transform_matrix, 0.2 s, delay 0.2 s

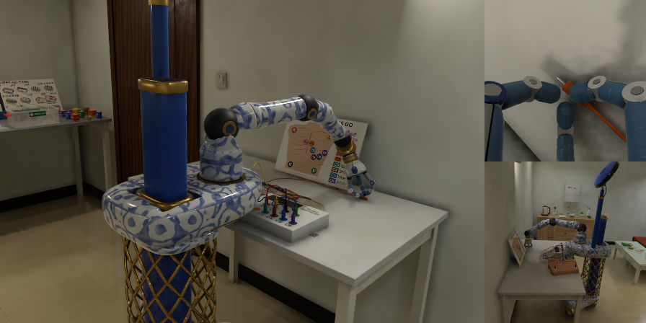R 676 -206 18, 1 -51 -86, -1 86 -51, 12, tips 0 -14 132, 12 7 133, -12 7 133. Base. Camera -843 -947 614, 70 66 -28, 69 -72 3
matrix: -1.000 -0.010 0.007 0.676 -0.012 0.861 -0.508 -0.206 -0.001 -0.508 -0.862 0.018; gripper: 0.012; thumb: 0.000 -0.014 0.132; index: 0.012 0.007 0.133; middle: -0.012 0.007 0.133
base: 0.000 0.000 0.000

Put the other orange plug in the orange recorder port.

matrix: -1.000 -0.009 0.009 0.671 -0.012 0.862 -0.507 -0.205 -0.003 -0.507 -0.862 0.010; index: 0.012 0.007 0.132; middle: -0.012 0.007 0.132
